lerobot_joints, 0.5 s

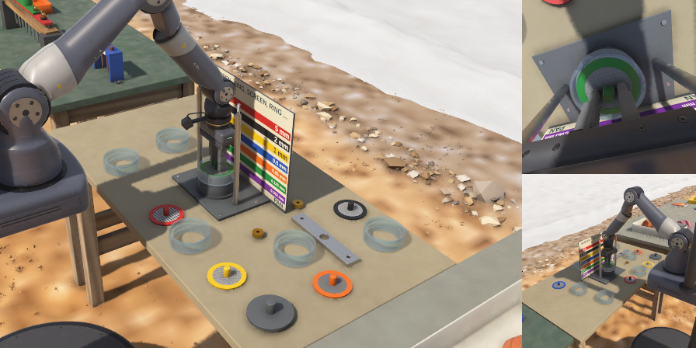R joints 0 62 79 0 39 -1, 557 4 90, 1 0 -100, -1 100 0, 27. Torso joints 580. Base. Camera -227 -1226 975, 51 67 -53, 81 -58 5
{"j1.pos": -0.3, "j2.pos": 61.7, "j3.pos": 79.3, "j4.pos": 0.4, "j5.pos": 38.5, "j6.pos": -0.7, "grip.pos": 24, "t1.pos": 580.5, "forward.pos": 0.0, "left.pos": 0.0, "turn_left.pos": 0.0}

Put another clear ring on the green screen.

{"j1.pos": 3.1, "j2.pos": 53.4, "j3.pos": 92.6, "j4.pos": 0.4, "j5.pos": 33.5, "j6.pos": -3.4, "grip.pos": 62, "t1.pos": 580.4, "forward.pos": 0.0, "left.pos": 0.0, "turn_left.pos": 0.0}
